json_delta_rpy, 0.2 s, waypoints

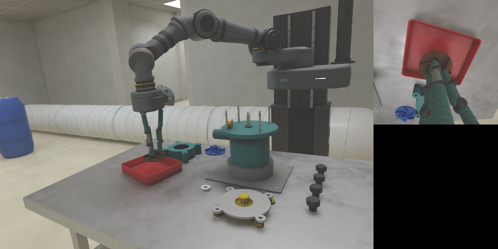R 614 -345 839, 0 1 -100, 69 -72 -1, 22. Camera 1204 192 1104, -81 -54 -23, -54 84 -9

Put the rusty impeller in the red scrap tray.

{"arm": {"position": {"x": 0.3, "y": 0.4, "z": -2.9}, "rotation": {"roll": -0.1, "pitch": -0.1, "yaw": 0.0}, "grip": 0.11}}
